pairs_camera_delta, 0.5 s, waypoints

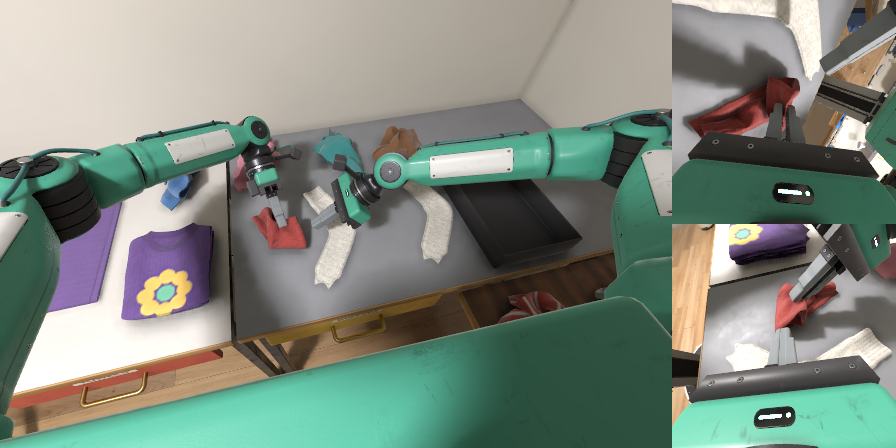R -42 -3 662, -75 50 43, -21 -80 57, 0. L -130 -5 689, 32 94 14, 28 5 -96, 7. Base. Head -12 54. Camera 1411, 0 -58 -81

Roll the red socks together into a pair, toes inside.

R: position x=-1 y=-6 z=+4 rotation rx=-0.2 ry=-0.9 rz=-1.1 grip=+1 | L: position x=-1 y=+5 z=+12 rotation rx=-4.3 ry=+0.2 rz=-3.3 grip=-1 | base forward=+0 left=+0 turn_left=+0.0
